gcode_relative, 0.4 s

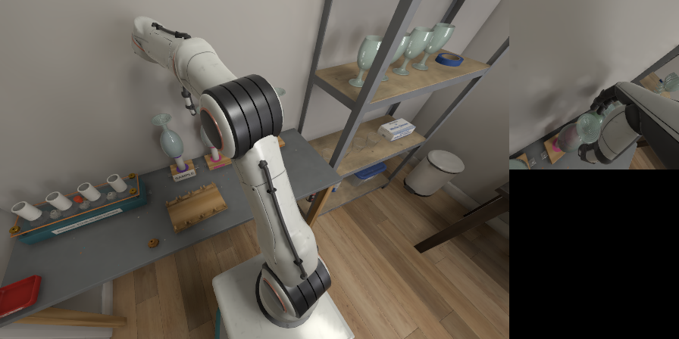R 733 1 337, 1 -1 -100, 49 -87 1, 86, tips 21 13 177, 34 120 178, 9 120 178, -14 57 94, -31 55 84. Base. Camera 12 123 763, 58 -28 -76, -44 -90 0

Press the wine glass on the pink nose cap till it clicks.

G91 G1 X-0.1 Y0.3 Z-3.3
